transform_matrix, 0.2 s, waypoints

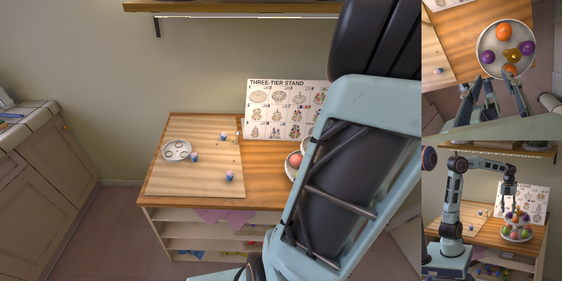R 344 -299 235, 0 -1 -100, -17 -99 0, 55. Base. Camera 2 122 620, 73 -11 -67, -15 -99 0
matrix: 0.985 -0.172 0.004 0.344 -0.172 -0.985 -0.005 -0.299 0.004 0.005 -1.000 0.235; gripper: 0.055
base: 0.000 0.000 0.000

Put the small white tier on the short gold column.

matrix: 0.991 -0.132 0.004 0.370 -0.132 -0.991 -0.004 -0.253 0.004 0.004 -1.000 0.231
